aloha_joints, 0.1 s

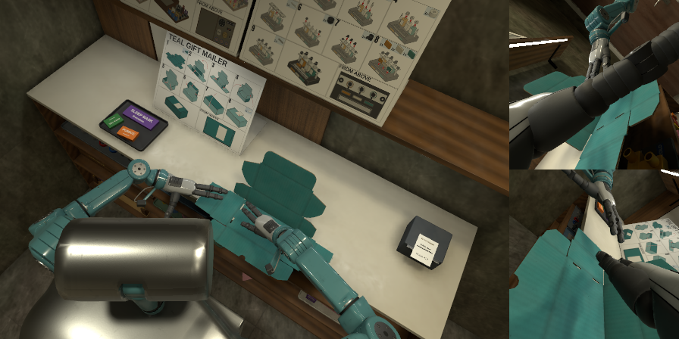R joints 59 34 -80 107 45 -45 3, 449 -21 843, 19 4 -98, 34 93 10, 29, tips 56 104 75, 26 143 97, 4 153 102. L joints 7 41 -11 95 105 -55 -77, 432 218 825, 20 -46 -86, -37 78 -50, 96, tips 122 -2 33, 26 -144 97, 4 -154 101. Torso joints 313. Base. Camera 17 -193 1945, 47 25 -85, 53 -84 5
[0.127, 0.711, -0.195, 1.652, 1.826, -0.968, -1.346, 1.00, 0.122, -0.002, 0.033, 0.026, -0.144, 0.097, 0.004, -0.154, 0.101, 1.028, 0.596, -1.389, 1.872, 0.790, -0.787, 0.052, 0.31, 0.056, 0.104, 0.075, 0.026, 0.143, 0.097, 0.004, 0.153, 0.102, 0.313, 0.000, 0.000, 0.000]

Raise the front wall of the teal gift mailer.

[-0.036, 0.633, -0.172, 1.767, 1.814, -0.861, -1.422, 1.00, 0.122, -0.001, 0.031, 0.026, -0.144, 0.097, 0.004, -0.154, 0.101, 1.152, 0.576, -1.448, 1.804, 1.012, -0.779, -0.195, 0.30, 0.056, 0.104, 0.075, 0.027, 0.143, 0.097, 0.004, 0.153, 0.102, 0.313, 0.000, 0.000, 0.000]
